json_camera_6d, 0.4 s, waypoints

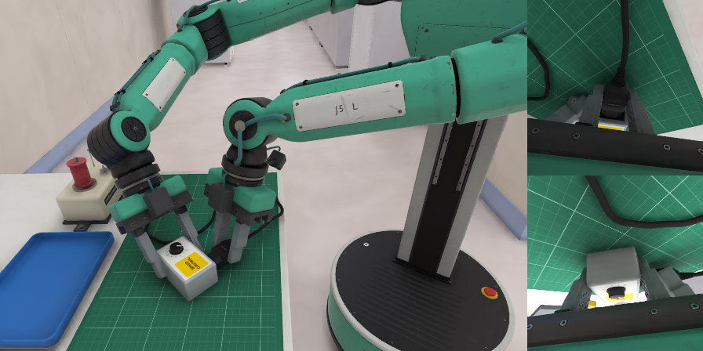R -135 132 546, 42 90 8, 71 -38 59, 56. L -59 117 555, -22 92 31, 68 37 -63, 30. Camera 418, -3 -85 -53
{"right": {"position": [-0.135, 0.132, 0.546], "rotation": [-0.561, 0.190, 0.806, 0.714, -0.382, 0.587], "gripper": 0.056}, "left": {"position": [-0.059, 0.117, 0.555], "rotation": [0.701, -0.073, 0.710, 0.679, 0.373, -0.632], "gripper": 0.030}}

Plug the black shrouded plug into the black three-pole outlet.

{"right": {"position": [-0.132, 0.133, 0.548], "rotation": [-0.573, 0.198, 0.795, 0.695, -0.396, 0.600], "gripper": 0.046}, "left": {"position": [-0.052, 0.113, 0.560], "rotation": [0.697, -0.061, 0.715, 0.681, 0.370, -0.632], "gripper": 0.020}}
